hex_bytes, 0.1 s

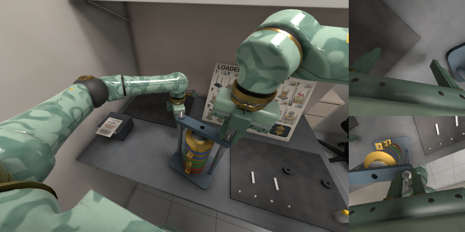R 140 276 195, 0 100 1, 89 0 -46, 20. L 10 474 439, -2 100 1, 18 1 -98, 110. Base. Camera 538, 0 72 70, 100 0 0

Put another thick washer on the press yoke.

800800800800800800FFF800800800800800800003800800800
